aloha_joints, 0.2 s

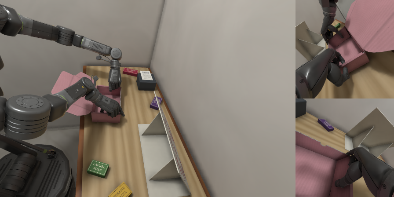R joints 76 -7 -108 71 31 -71 106, 522 129 61, 16 6 -99, 98 -10 15, 68, tips 16 -9 123, 16 105 124, 6 43 74, -10 40 66, -22 39 60. L joints 51 51 -55 63 108 -76 -86, 484 334 55, -1 -6 -100, -10 99 -6, 1, tips 18 -34 105, 19 -55 108, 7 -45 63, -10 -42 56, -22 -41 51. Torso joints 313. Base. Camera 576 -461 716, 14 75 -65, 98 -2 19
[0.897, 0.883, -0.961, 1.101, 1.892, -1.322, -1.494, 0.01, 0.018, -0.034, 0.105, 0.019, -0.055, 0.108, 0.007, -0.045, 0.063, -0.010, -0.042, 0.056, -0.022, -0.041, 0.051, 1.330, -0.114, -1.881, 1.241, 0.546, -1.242, 1.845, 0.70, 0.016, -0.009, 0.123, 0.016, 0.105, 0.124, 0.006, 0.043, 0.074, -0.010, 0.040, 0.066, -0.022, 0.039, 0.060, 0.313, 0.000, 0.000, 0.000]

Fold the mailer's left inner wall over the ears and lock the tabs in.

[0.889, 0.877, -0.965, 1.092, 1.889, -1.318, -1.502, 0.00, 0.019, -0.044, 0.098, 0.023, -0.036, 0.095, 0.007, -0.045, 0.063, -0.010, -0.043, 0.056, -0.021, -0.041, 0.051, 1.283, -0.121, -1.867, 1.240, 0.408, -1.312, 1.717, 0.70, 0.012, -0.007, 0.123, 0.016, 0.106, 0.124, 0.006, 0.044, 0.078, -0.009, 0.040, 0.066, -0.021, 0.039, 0.060, 0.311, 0.000, 0.000, 0.000]
